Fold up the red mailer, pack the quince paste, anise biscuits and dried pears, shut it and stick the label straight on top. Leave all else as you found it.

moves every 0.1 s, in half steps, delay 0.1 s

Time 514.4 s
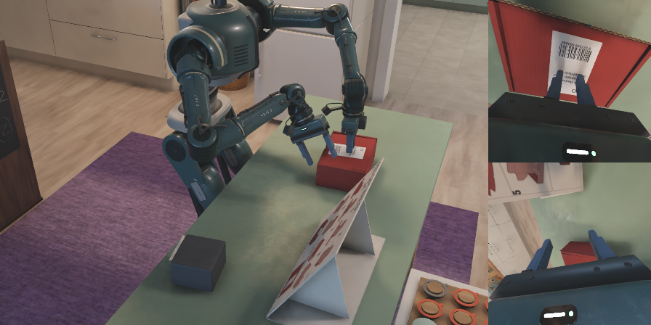C533 R558725593544586474419550530069e471696571 L588743642505600499534499594026e579654709

R500502500 L489528504
L496522501
hold
L496504501
L489492504
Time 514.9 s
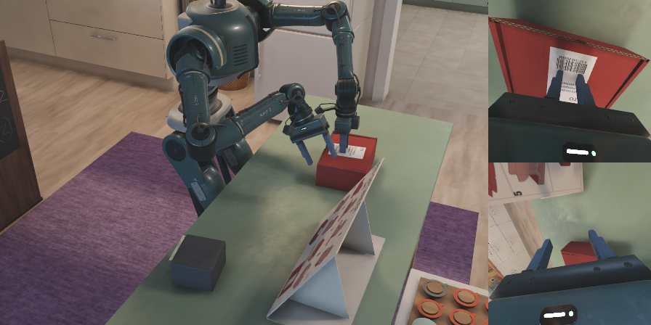C533 R558725593544586474419551530069e471696571 L584744644506600499534499594026e579653709

L471488510
L460492513
L469514509e497492497
L489530504
L498522501
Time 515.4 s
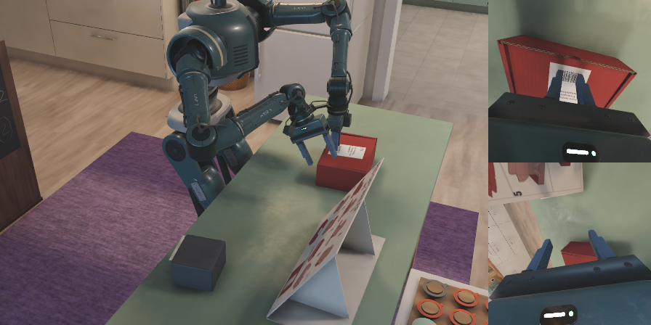C533 R558725593544586474419550530069e471696571 L577744646506600499534499594026e579650710

hold
hold
hold
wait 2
R500502500
hold
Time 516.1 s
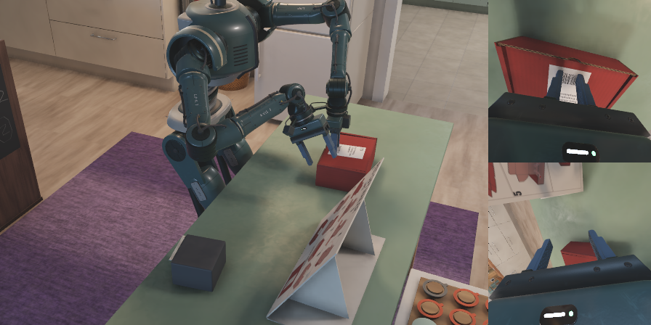C533 R558725593544586474419551530069e471696571 L577745646506600499534499594026e579650710

hold
hold
L500480502
L501442502500502500540
L516418510499500498540e501446531
L530418523497500495540e503446542
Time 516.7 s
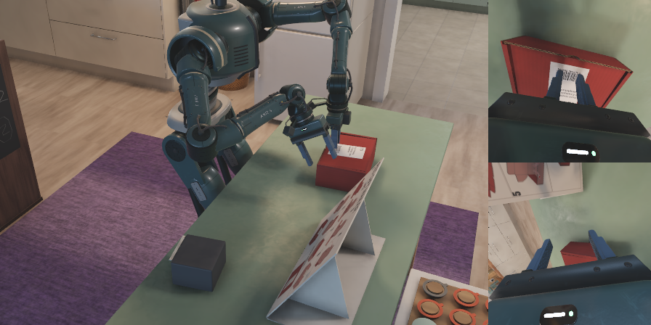C533 R558725593544586474419550530069e471696571 L577739646506600499534499594030e579647712

R500500500 L543428535497500493500e506454553
L550438540497500493500e505460557
L552442541497500493500
L546448539499500494500
L529466525499500496500
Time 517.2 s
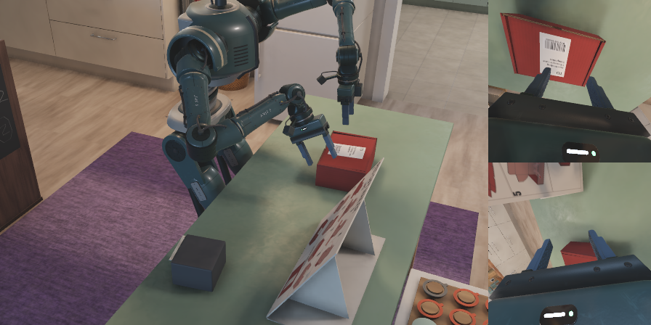C533 R558725593544586474419550530069e471696571 L588720656511599496534500594070e580635726

L512486509
L504498501
L502500500
hold
hold
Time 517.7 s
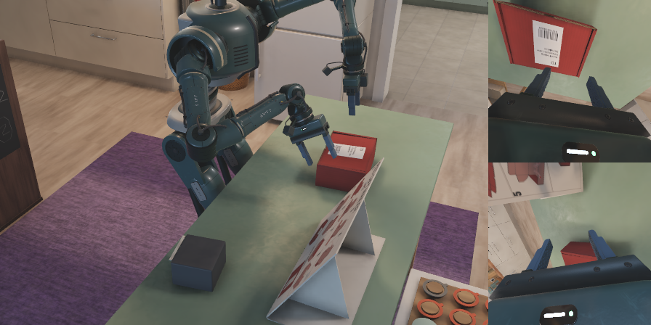C533 R558725593544586474419550530069e471696571 L592715659513599495534500594070e580632731

hold
hold
L499502498
hold
hold
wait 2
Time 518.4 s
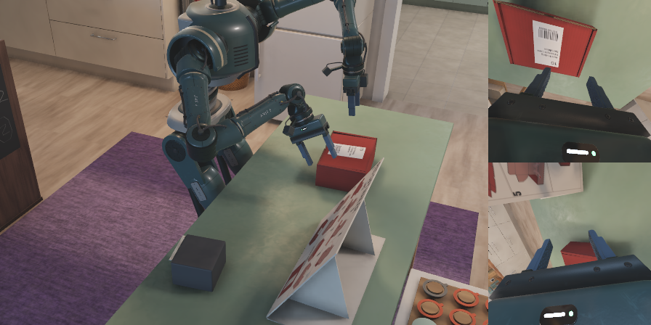C533 R558725593544586474419550530069e471696571 L592715659513599495534500594070e580633730

hold
hold
hold
hold
hold
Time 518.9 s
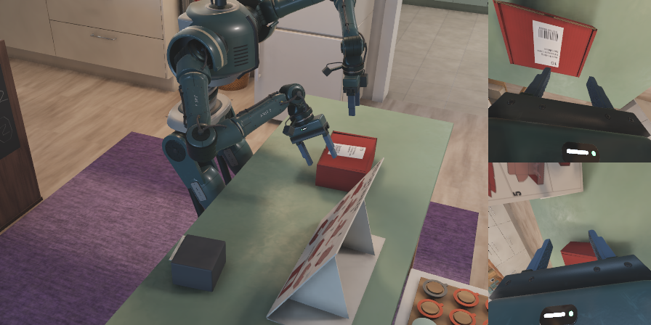C533 R558725593544586474419550530069e471696571 L592715659513599495534500594070e580633730

done
